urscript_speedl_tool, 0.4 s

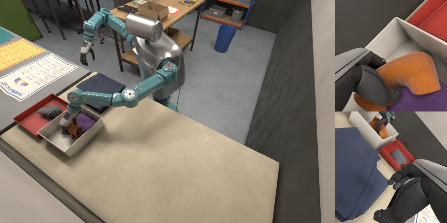R -513 713 987, -1 100 -3, -39 -3 -92, 60, tips 15 9 124, 21 85 125, 4 84 125. L -507 837 494, -1 100 0, 50 0 86, 22, tips 15 -32 123, 21 -68 125, 4 -69 125. Base. Camera 1684, 6 79 61, 100 -7 0

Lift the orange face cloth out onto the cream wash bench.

speedl(in_tool([0.000, 0.000, 0.000, 0.00, 0.00, 0.00]), a=5) # right
rq_move(95) # right
set_thumb([0.000, 0.000, 0.000]) # right
set_index([0.000, 0.000, 0.000]) # right
set_middle([0.000, 0.000, 0.000]) # right
speedl(in_tool([-0.002, 0.004, 0.002, 0.00, 0.00, 0.00]), a=5) # left
rq_move(240) # left
set_thumb([0.000, -0.004, 0.000]) # left
set_index([-0.002, 0.002, -0.001]) # left
set_middle([-0.001, 0.007, -0.002]) # left
set_base([0.000, 0.000, 0.000])
